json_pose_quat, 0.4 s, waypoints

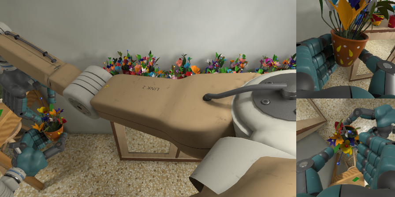R 680 -54 1093, 0 0 -100, -19 98 0, 60, tips 0 -44 180, 43 42 183, 14 42 183, -14 42 183, -43 42 183. L 663 -29 923, 55 -81 -19, -82 -57 5, 56, tips 0 44 181, 43 -38 183, 14 -38 183, -14 -38 183, -43 -38 183. Camera 82 -56 1554, 51 -50 -70, -69 -72 1
{"right": {"position": [0.680, -0.054, 1.093], "rotation": [0.002, 0.096, -0.995, -0.001], "gripper": 0.060, "thumb": [0.000, -0.044, 0.180], "index": [0.043, 0.042, 0.183], "middle": [0.014, 0.042, 0.183], "ring": [-0.014, 0.042, 0.183], "little": [-0.043, 0.042, 0.183]}, "left": {"position": [0.663, -0.029, 0.923], "rotation": [0.314, 0.691, -0.344, 0.553], "gripper": 0.056, "thumb": [0.000, 0.044, 0.181], "index": [0.043, -0.038, 0.183], "middle": [0.014, -0.038, 0.183], "ring": [-0.014, -0.038, 0.183], "little": [-0.043, -0.038, 0.183]}}

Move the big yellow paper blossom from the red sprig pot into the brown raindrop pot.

{"right": {"position": [0.672, -0.034, 1.111], "rotation": [-0.009, 0.095, -0.995, -0.035], "index": [0.043, 0.041, 0.184], "middle": [0.014, 0.041, 0.184], "little": [-0.043, 0.041, 0.184]}, "left": {"gripper": 0.041, "thumb": [0.000, 0.027, 0.178], "index": [0.043, -0.029, 0.181], "middle": [0.014, -0.029, 0.181], "ring": [-0.014, -0.029, 0.181], "little": [-0.043, -0.032, 0.182]}}
